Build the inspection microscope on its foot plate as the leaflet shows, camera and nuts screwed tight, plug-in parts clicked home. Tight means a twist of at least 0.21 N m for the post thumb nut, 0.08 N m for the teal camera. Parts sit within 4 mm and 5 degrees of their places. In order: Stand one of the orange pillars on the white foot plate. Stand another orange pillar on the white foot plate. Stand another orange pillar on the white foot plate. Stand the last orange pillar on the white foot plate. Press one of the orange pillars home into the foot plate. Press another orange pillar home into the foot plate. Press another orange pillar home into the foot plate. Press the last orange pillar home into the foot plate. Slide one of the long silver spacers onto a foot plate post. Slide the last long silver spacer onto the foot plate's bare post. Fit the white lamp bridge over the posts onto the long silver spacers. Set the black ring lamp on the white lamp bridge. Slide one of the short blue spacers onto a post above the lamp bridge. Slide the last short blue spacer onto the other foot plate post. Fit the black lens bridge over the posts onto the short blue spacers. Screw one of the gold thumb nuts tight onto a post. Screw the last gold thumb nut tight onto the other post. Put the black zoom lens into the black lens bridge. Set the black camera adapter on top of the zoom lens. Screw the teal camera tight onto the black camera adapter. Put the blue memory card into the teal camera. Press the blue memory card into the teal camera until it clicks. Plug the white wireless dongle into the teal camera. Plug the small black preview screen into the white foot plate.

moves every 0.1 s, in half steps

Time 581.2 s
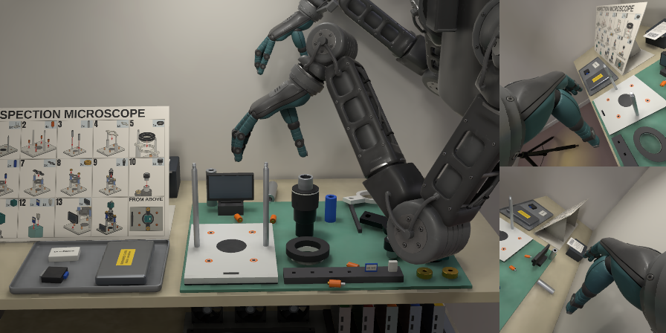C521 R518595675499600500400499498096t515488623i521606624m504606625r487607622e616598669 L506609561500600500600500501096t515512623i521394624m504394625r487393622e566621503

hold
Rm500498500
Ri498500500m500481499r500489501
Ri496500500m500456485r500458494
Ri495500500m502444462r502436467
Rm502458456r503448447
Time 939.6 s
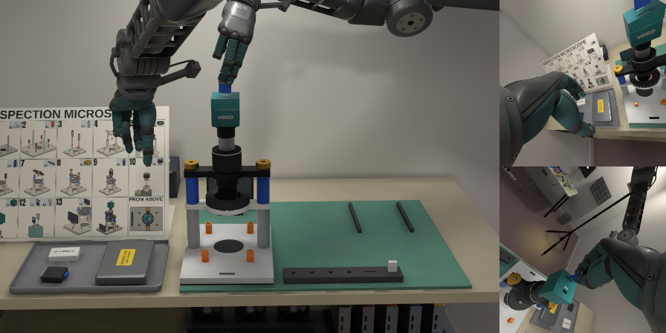C521 R486578583465594492500492400000t515539624i524551626m507551625r490542556e581554638 L448604546500600500543499410065t515494624i524413626m506413625r490460566e492511454

hold
R500502500502500498500
R498504498506498494500
R496506498506498494500
R496508498
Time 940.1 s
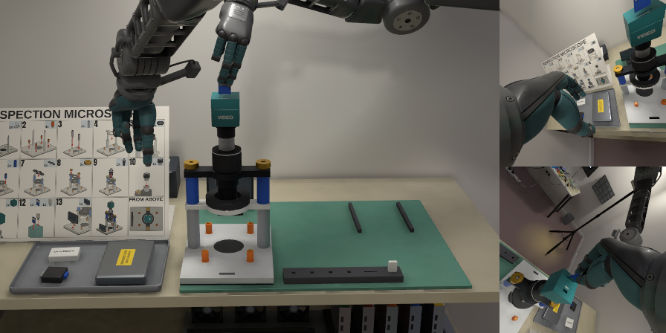C521 R486578583468595495501495400000t515539624i524551626m507551625r490542556e579553637 L448604546500600500543499410065t515494624i524413626m506413625r490460566e492511454

R500512500
R502514498
R500514500
R500500500
hold
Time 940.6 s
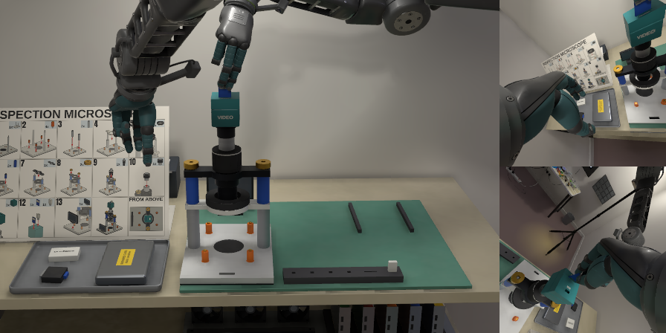C521 R486580583468595495501495400000t515539624i524551626m507552625r490542556e580553637 L448604546500600500543499410065t515494624i524413626m506413625r490460566e492511454

hold
hold
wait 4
R500502500
R500506500
R500510500i499495498r500501500
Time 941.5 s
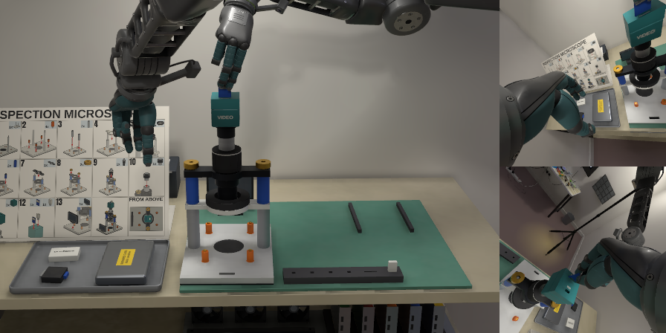C521 R486580583468595495501495400000t515539624i524551626m507552625r490542556e580553637 L448604546500600500543499410065t515494624i524413626m506413625r490460566e492511454

R500514502
R500500500
hold
hold
hold
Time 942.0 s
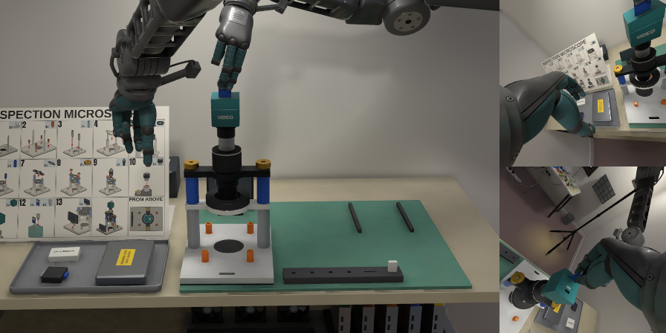C521 R486580583468595495501495400000t515539624i524552626m507552626r490543556e580553637 L448604546500600500543499410065t515494624i524413626m506413625r490460566e492511454

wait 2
R502500502
R502494504496500502500
R502488504490500504500
R500486504488500504500
R500490504490500504500
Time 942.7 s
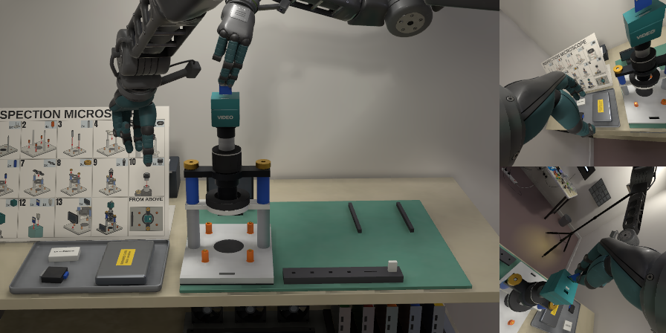C521 R486578583466594490501490401000t515539624i524552626m507552626r490543556e581554638 L448604546500600500543499410065t515494624i524413626m506413625r490460566e492511454

R500494502494500504500
R502498500496500502500t503512495
R500500500
hold
hold
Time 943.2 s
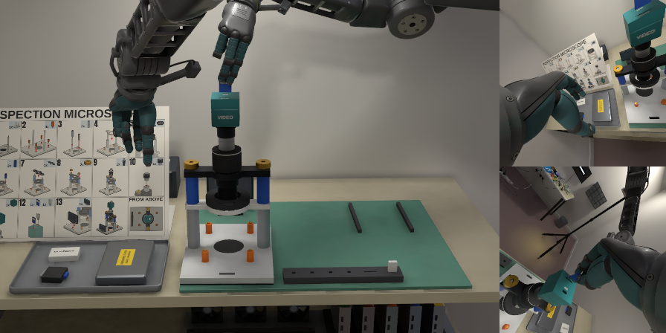C521 R486578583465593487501486401000t516539624i524552626m507552626r490543556e582555638 L448604546500600500543499410065t515494624i524413626m506413625r490460566e492511454

hold
R500502500498500500500
R502504500494502500500
R502508502494502500500
R502512502
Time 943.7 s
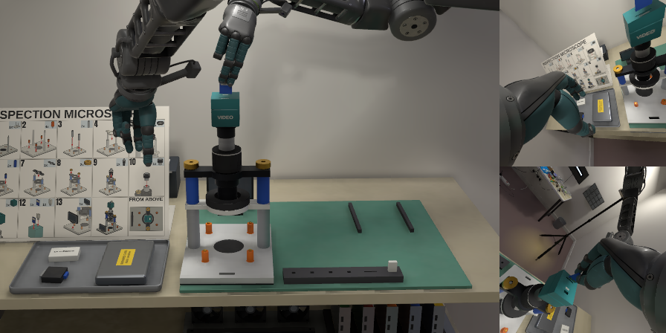C521 R486579583465592484500483401000t516539624i524552626m507552626r490543556e583556638 L448604546501600500543499410065t515494624i524413626m506413625r490460566e492511454

R500512500
R500514498
R500512498
R500514500
R500500502
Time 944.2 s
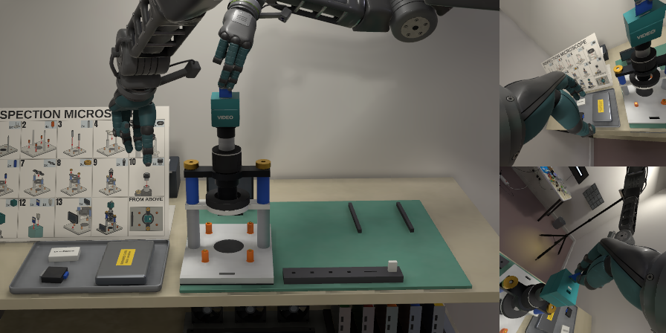C521 R486580583464592484500483401000t516540623i524552626m507552626r490543556e584557637 L448604546500600500543499410065t515494624i524413626m506413625r490460566e492511454

R502498502
hold
hold
hold
hold
R500502498
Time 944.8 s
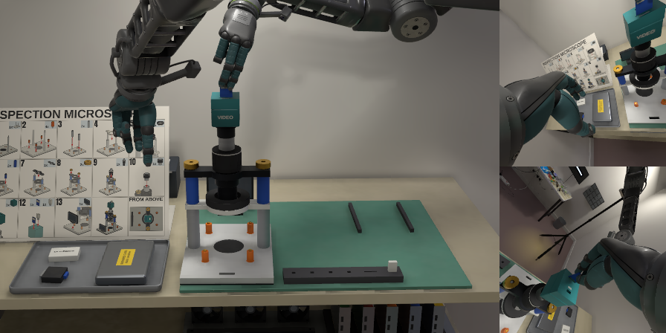C521 R486580583465592484500483401000t516540623i524552626m507552626r490543556e584557637 L448604546500600500543499410065t515494624i524413626m506413625r490460566e492511454

R498504498
R498508498
R500512500t502511497
R502500500
hold
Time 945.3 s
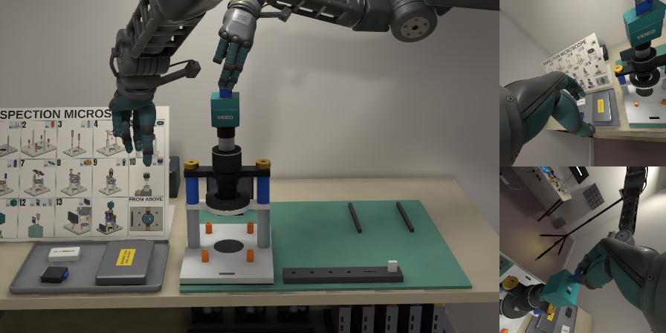C521 R486580583465592484500483401000t516540624i524552626m507552626r490543556e584557637 L448604546500600500543499410065t515494624i524413626m506413625r490460566e492511454

hold
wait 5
R500504500
R500508500
R500512500
R500516500
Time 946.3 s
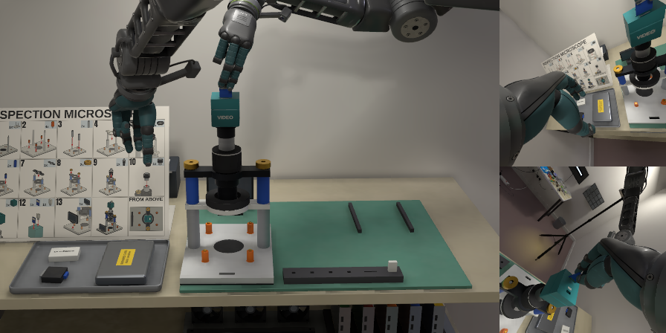C521 R486580583464592484500483401000t516540624i524552626m507552626r490543556e584557637 L448604546500600500543499410065t515494624i524413626m506413625r490460566e492511454

R500500500500500500500
hold
hold
hold
hold
